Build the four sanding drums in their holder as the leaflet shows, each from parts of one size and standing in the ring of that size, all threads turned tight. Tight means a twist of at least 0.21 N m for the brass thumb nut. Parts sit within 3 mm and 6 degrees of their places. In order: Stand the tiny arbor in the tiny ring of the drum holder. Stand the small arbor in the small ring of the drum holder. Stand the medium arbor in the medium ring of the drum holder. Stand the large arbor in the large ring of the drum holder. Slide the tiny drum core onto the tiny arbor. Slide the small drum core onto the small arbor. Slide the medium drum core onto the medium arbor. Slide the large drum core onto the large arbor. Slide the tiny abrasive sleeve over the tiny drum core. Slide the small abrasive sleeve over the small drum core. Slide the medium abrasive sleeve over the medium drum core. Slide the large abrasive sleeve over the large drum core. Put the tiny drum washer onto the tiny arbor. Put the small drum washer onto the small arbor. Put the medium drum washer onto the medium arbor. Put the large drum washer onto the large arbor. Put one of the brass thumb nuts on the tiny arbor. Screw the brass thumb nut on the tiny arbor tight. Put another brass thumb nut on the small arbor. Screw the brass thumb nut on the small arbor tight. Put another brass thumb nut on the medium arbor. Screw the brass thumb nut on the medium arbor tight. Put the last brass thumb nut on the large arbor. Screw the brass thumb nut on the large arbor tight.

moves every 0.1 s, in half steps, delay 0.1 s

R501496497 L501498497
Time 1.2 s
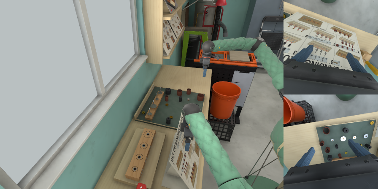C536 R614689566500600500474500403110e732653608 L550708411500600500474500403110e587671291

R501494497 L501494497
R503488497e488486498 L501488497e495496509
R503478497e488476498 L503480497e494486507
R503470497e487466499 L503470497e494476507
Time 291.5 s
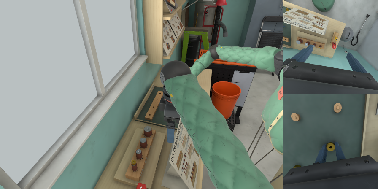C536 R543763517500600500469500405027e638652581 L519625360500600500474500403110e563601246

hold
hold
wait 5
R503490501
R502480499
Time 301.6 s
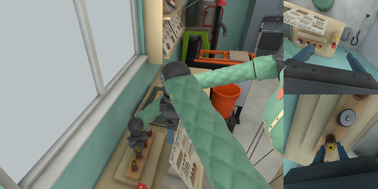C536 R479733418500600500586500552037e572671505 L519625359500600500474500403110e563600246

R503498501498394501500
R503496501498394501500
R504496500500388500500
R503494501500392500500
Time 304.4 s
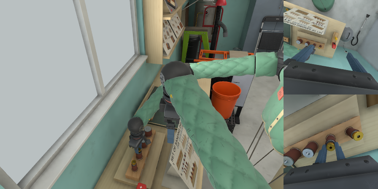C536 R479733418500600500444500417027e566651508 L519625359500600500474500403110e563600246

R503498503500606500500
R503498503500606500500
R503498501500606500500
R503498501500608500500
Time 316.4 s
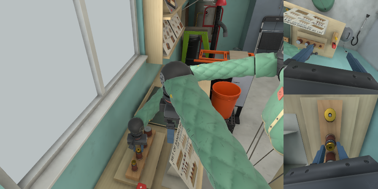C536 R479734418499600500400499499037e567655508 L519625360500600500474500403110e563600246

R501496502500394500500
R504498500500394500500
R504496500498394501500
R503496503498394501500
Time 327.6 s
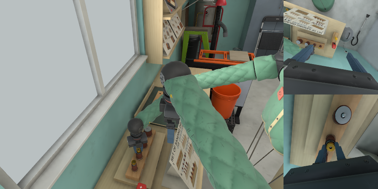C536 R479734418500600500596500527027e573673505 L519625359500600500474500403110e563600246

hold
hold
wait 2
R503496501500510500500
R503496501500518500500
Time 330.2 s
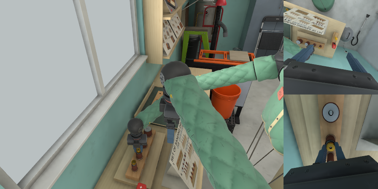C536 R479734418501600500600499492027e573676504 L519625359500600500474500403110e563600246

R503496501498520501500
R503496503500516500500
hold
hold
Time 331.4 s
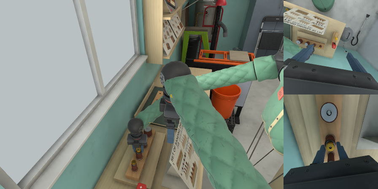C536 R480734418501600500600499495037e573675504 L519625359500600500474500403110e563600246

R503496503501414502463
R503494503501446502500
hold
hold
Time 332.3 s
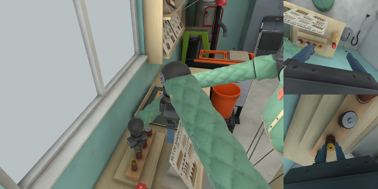C536 R479734418500600501587500549026e572670506 L519625359500600500474500403110e563600246

R503498501500522500500
R503498501500520500500
R503496501500514500500
hold
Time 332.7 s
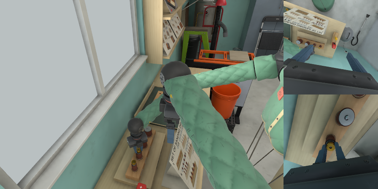C536 R479734418500600500593500537027e572671505 L519625359500600500474500403110e563600246

hold
R503496503500502500514
hold
hold
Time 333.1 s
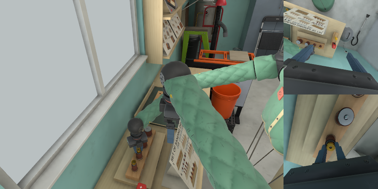C536 R479734418500600500593500536038e572672505 L519625359500600500474500403110e563600246

hold
R503498501
hold
hold
R503496501
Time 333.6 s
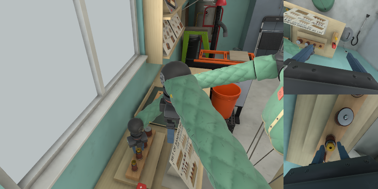C536 R479734418500600500593500536041e572672505 L519625359500600500474500403110e563600246

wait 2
R503490501
R503484501
R503478501
R504472505500498500500
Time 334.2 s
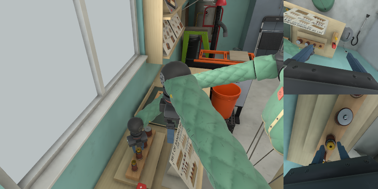C536 R479732418500600500593500536041e572671506 L519625359500600500474500403110e563600246

R511462519497488499500
R519458538497476499496
R531464565497460499500
R540476587495446498500
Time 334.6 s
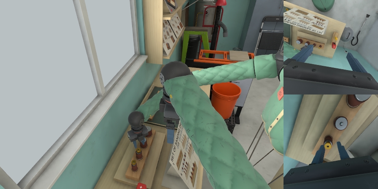C536 R482725424501600499588500548037e573668511 L519625359500600500474500403110e563600246

R546486600494436496500
R546492602495430493500
R546498602497428493500
R545500598498430494500
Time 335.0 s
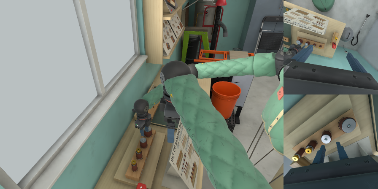C536 R491723446505600497554500584037e582664530 L519625360500600500474500403110e563600246

R545498598498430494500
R546498600499428494500
R547500604499428492500
R545500605500428491500
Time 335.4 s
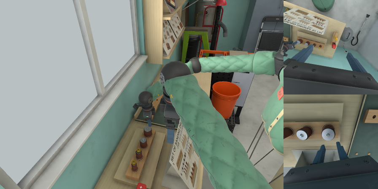C536 R501723467510599500503500600037e592659546 L519625359500600500474500403110e563600245

R545500605501428493500
R545500603502428495500
R543498604504428494500
R544498605504428494500
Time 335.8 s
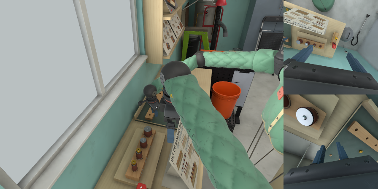C536 R510724490513599508451500587037e603654559 L519625360500600500474500403110e563600245

R545500605504428494500
R546502602505428496500
R553502597506428498500
R567506589507426497500
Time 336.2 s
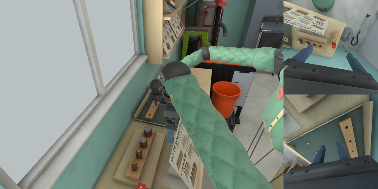C536 R520725513509598518412499548037e617647571 L519625360500600500474500403110e563601245

R581512567507428497500
R589516544506430499500
R596520515506428499500e574484535
R600522489506428499500
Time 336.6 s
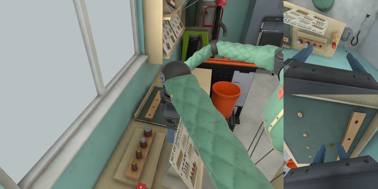C536 R538728526498597525400499495037e636643582 L519625360500600500474500403110e564601245

R594522470507430501500
R591524458505428502500
R588522451505428502500
R589524448506430504500 L502498499
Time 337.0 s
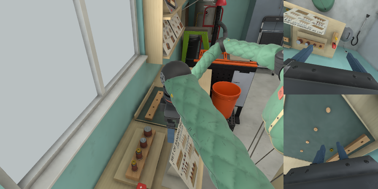C536 R558733518482595525418500443037e652641588 L519625360500600500474500403110e563601245

R591526443504428505500e549500512
R588526442502430506500e543498508
R584530437502434504500
R573536433502442504500
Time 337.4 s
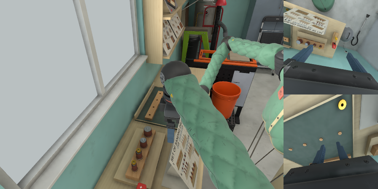C536 R577739506468594515459500409037e665640591 L519625360500600500474500403110e563601245

R560544428502454504500
R541546430499470503500
R522544440498484501500
R507538451
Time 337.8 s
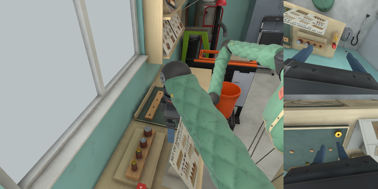C536 R588748492463593505487500401037e666646590 L519625360500600500474500403110e563601246

R499526463500500500500
R498516475
R500506489
hold
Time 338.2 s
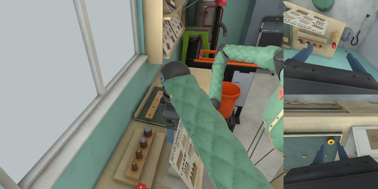C536 R588755484463593504489500401037e658654587 L519625360500600500474500403110e563601246

hold
hold
R500498500
hold
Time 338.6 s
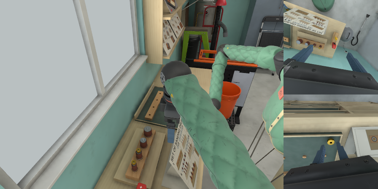C536 R588755484463593504489500401037e658654586 L519625360500600500474500403110e563601245

hold
R499500498
hold
hold
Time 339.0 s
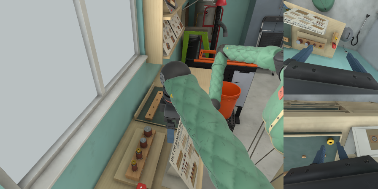C536 R587755484463593504489500401037e657654586 L519625360500600500474500403110e563601246

hold
R498514501
R494528502e478510490
R493530503
R492524501
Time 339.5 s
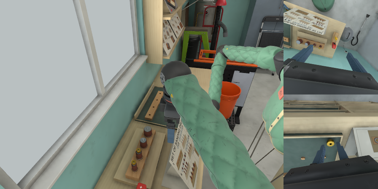C536 R587759484463593504489500401037e655655585 L519625360500600500474500403110e563601246

R498514501
hold
hold
R502498499500500500463
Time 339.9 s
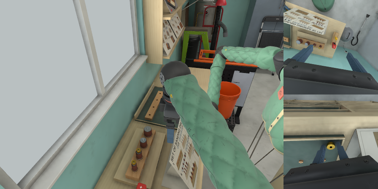C536 R585762484463593504489500401037e654657585 L519625360500600500474500403110e563601246

hold
hold
hold
hold
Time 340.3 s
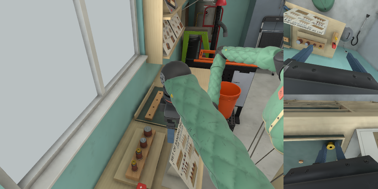C536 R585762484463593504489500401027e654657585 L519625360500600500474500403110e563601246

hold
hold
hold
R504498500
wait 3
R502490499
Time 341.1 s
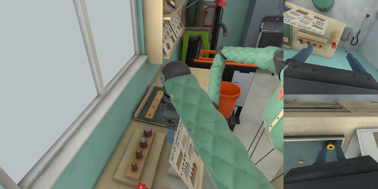C536 R586762484463593504489500401027e654657585 L519625360500600500474500403110e563601246

R503480503
R505468515
R502458534
R489444550
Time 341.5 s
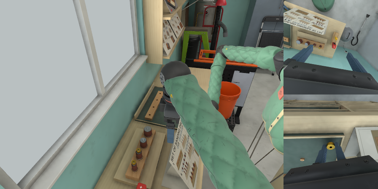C536 R586759485463593504489500401027e656655586 L519625360500600500474500403110e563601246

R474432561500502500500
R456434565
R439440561e507450510
R426446556e489458505
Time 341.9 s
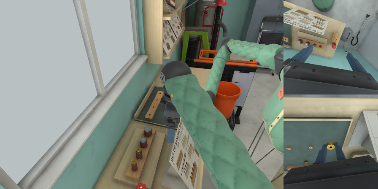C536 R580746498463593504488500401027e666643590 L519625360500600500474500403110e563601245

R417450551503502501500e476472500
R412458545e466480497
R412460543500502500500e458480494
R410460543e458482494
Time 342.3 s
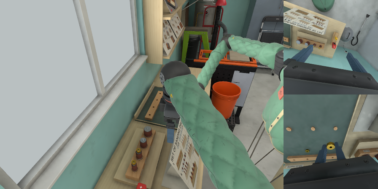C536 R562736509463593505488500401027e663636591 L519625360500600500474500403110e563601246

R411462541e450486489
R409462535501502502500e442488486
R406462525e434488483
R403464507
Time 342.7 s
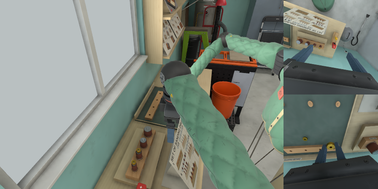C536 R542728518463593505486500401027e655632590 L519625360500600500474500403110e563601245

R403468488
R411474460500502500500
R423480438
R439486420e399504452
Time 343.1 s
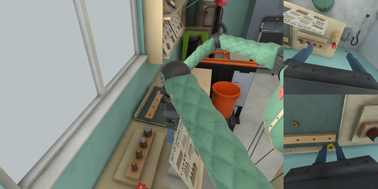C536 R521722516463593505486500401027e638630584 L519625360500600500474500403110e563601245

R449492409501502502500
R459496406
R465500400
R465498400
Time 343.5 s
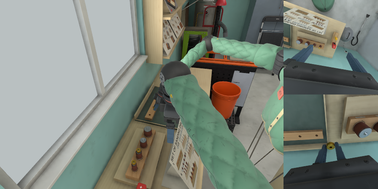C536 R508721497463593506484500401027e619632575 L519625360500600500474500403110e563601245

R464498402
R464500402500502500500e416514432
R465500400e415512426
R467500403e421514423
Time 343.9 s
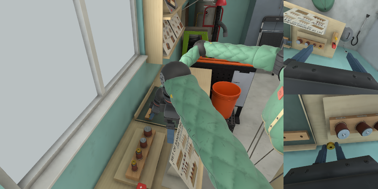C536 R500721474463593506484500401027e601634562 L519625359500600500474500403110e563601245

R467502403
R469506409
R473508418499502503500
R477512432
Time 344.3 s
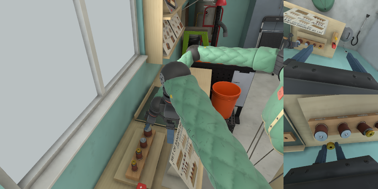C536 R491722453464593507483500401027e586637547 L519625359500600500474500403110e563600245

R482516449
R491518469500500500500
R497516484
R500508496
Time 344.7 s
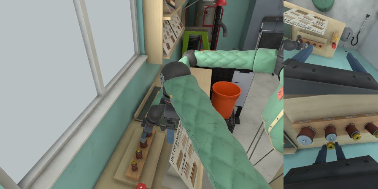C536 R487726441463593507483500402027e579641536 L519625359500600500474500403110e563600246

hold
hold
hold
hold
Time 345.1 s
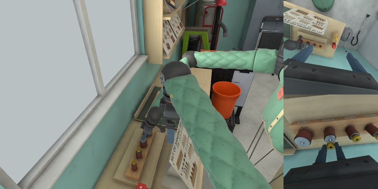C536 R487728440463593507483500402027e578641535 L519625360500600500474500403110e563600246

hold
R503496503
hold
hold
hold
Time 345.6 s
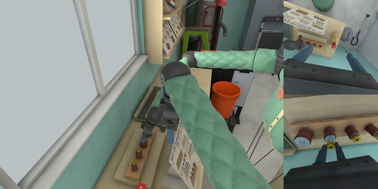C536 R487728440463593507483500402027e579641536 L519625359500600500474500403110e563600246

R501498502
R501502502
R500506500
R501508502
R503508501
